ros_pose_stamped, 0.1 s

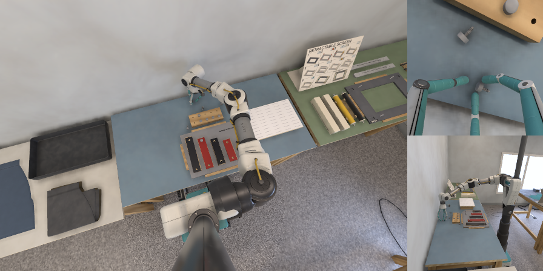R 725 -162 14, 2 12 -99, 15 98 12, 30, tips 0 -21 199, 19 11 199, -19 11 200. Base. Camera 31 -24 1133, 34 -11 -93, -30 -95 0
pose: {position: {x: 0.7253, y: -0.1616, z: 0.0139}, orientation: {x: 0.074, y: 0.995, z: 0.060, w: 0.004}}
gripper: {position: 0.0298}
thumb: {thumb_x: 0.0000, thumb_y: -0.0206, thumb_z: 0.1992}
index: {index_x: 0.0186, index_y: 0.0106, index_z: 0.1993}
middle: {middle_x: -0.0191, middle_y: 0.0108, middle_z: 0.1995}
base: {forward: 0.0000, left: 0.0000, turn_left: 0.000}

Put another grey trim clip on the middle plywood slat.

pose: {position: {x: 0.7249, y: -0.1616, z: 0.0121}, orientation: {x: 0.074, y: 0.995, z: 0.061, w: 0.002}}
gripper: {position: 0.0181}
thumb: {thumb_x: 0.0000, thumb_y: -0.0165, thumb_z: 0.1993}
index: {index_x: 0.0129, index_y: 0.0076, index_z: 0.1993}
middle: {middle_x: -0.0142, middle_y: 0.0084, middle_z: 0.1995}
base: {forward: 0.0001, left: 0.0000, turn_left: 0.000}
